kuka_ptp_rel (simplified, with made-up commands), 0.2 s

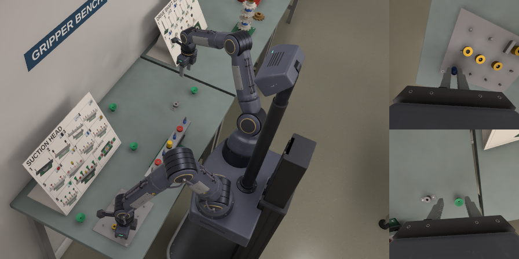R joints 3 30 -27 82 -6 62 -14, 482 -420 132, 0 -1 -100, -16 -99 1, 52. L joints 18 19 -23 117 -15 33 -12, 315 426 35, 0 0 -100, 29 -96 0, 14. Torso joints 539. Base. Camera -67 1016 1571, 19 -60 -77, -90 -43 12

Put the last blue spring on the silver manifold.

L: PTP_REL {A1 -3.49, A2 -3.07, A3 -0.54, A4 0.97, A5 -1.71, A6 2.88, A7 3.34}
L: GRIP(8.8)
